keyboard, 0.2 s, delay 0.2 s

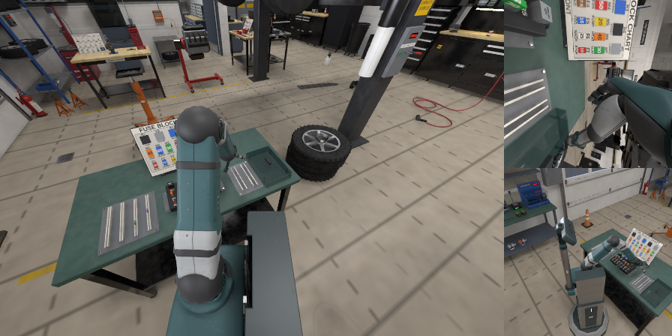R -81 640 718, 53 71 46, -66 0 75, 54, tips 15 0 124, 15 94 125, 6 43 75. Base. Head -90 47. Camera 817, 0 73 69, 100 0 0

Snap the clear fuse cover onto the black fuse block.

> d43 f1 w13 e3
